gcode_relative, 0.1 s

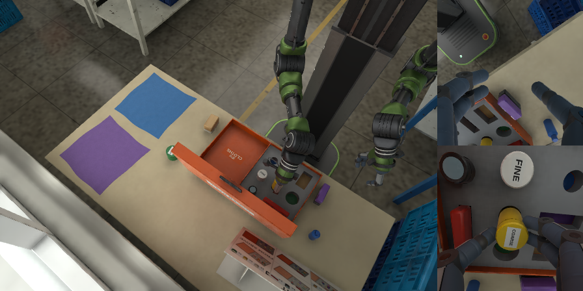R 484 38 882, -3 -2 -100, -98 -20 4, 30, tips 0 -23 145, 12 24 146, -12 23 146. L 291 272 951, 0 0 -100, 65 76 0, 55, tips 0 37 146, 12 -35 146, -12 -35 147. Base. Camera 949 88 1964, -37 -27 -89, -60 80 1

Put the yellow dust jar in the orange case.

T1 G91 G1 X0.0 Y0.0 Z0.0 A0.0 B0.0 C0.0 S14.6
T2 G91 G1 X0.0 Y0.0 Z0.0 A0.0 B0.0 C0.0 S55.4
